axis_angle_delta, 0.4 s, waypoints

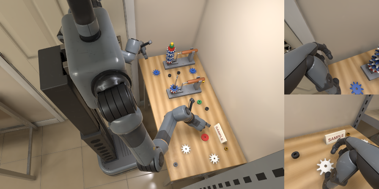R 507 -189 36, 32 30 -90, 56 -82 -7, 34, tips 17 12 111, 27 80 112, 6 44 74, -13 40 67. L 330 307 170, 39 -12 -91, -4 -99 11, 36, tips 17 -10 113, 27 -82 114, 6 -43 75, -13 -40 67. Base. Camera 72 -495 1129, 13 47 -87, 95 -30 -2

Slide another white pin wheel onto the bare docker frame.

right position: 0.8 0.9 -3.4; rotation: -0.96 0.28 0.08 0.1; gripper: 3.4; thumb: 0.0 0.0 0.0; index: 0.0 0.0 0.0; middle: 0.0 0.0 0.0; ring: 0.0 0.0 0.0
left position: 0.1 0.1 -0.1; rotation: -0.70 0.71 0.04 0.1; gripper: 3.6; thumb: 0.0 0.0 0.0; index: 0.0 0.0 0.0; middle: 0.0 0.0 0.0; ring: 0.0 0.0 0.0
base: 0.0 0.0 0.0
